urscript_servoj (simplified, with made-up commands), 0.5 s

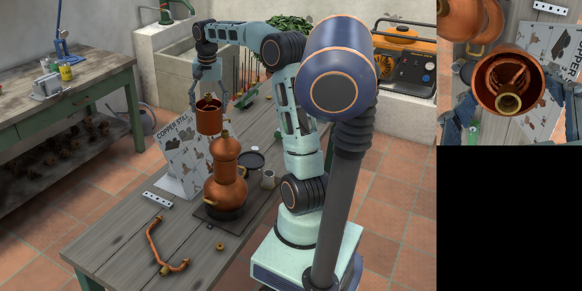R joints 38 22 17 81 -7 78 42, 492 -227 1131, 1 -2 -100, 89 46 0, 96. Torso joints 352. Base. Camera -194 738 1787, 46 -68 -57, -84 -55 -2
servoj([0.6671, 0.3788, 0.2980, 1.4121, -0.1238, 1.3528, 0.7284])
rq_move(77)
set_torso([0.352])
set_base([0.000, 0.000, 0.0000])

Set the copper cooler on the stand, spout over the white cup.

servoj([0.7398, 0.3438, 0.1492, 1.6293, -0.0689, 1.1592, 1.0624])
rq_move(95)
